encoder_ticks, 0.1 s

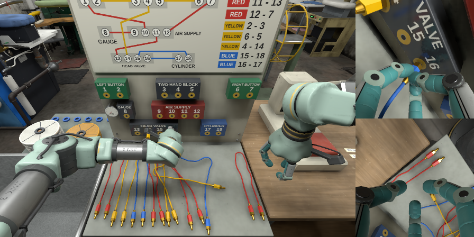R joints 92 58 -88 127 129 -121 0, 402 -292 1098, 5 -12 -99, -34 93 -13, 27, tips 0 -21 146, 19 11 147, -18 11 146. L joints 69 18 -96 99 42 -96 -56, 624 29 991, 82 0 -58, 58 2 81, 0, tips 0 -1 139, 11 -4 146, -11 -5 146. Torso joints 487. Base. Head 0 40. Camera 108 -2 1532, 76 0 -65, 0 -100 0
3095,2706,1046,3491,3519,669,2052,27,0,-21,146,19,11,147,-18,11,146,2835,2248,956,3175,2526,950,1414,0,0,-1,139,11,-4,146,-11,-5,146,487,0,0,2048,2049,2506

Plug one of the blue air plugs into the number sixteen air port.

3094,2705,1047,3488,3517,669,2049,27,0,-21,147,19,11,147,-18,11,146,2835,2246,948,3152,2474,975,1414,25,0,-11,130,-21,12,118,21,12,117,487,0,0,2048,2049,2506
